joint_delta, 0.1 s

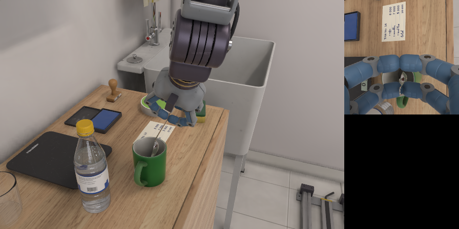R joints 17 37 131 53 -26 111, 625 -235 1007, 31 -46 -83, -94 -3 -34, 0, tips 18 -8 130, 18 5 130, -18 7 131, -18 -7 131. Torso joints 581. Base. Camera 439 304 1359, 27 -80 -53, -94 -33 2

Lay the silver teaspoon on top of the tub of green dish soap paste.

R500449504591526401501t500502499i500497498m500495498r500505498
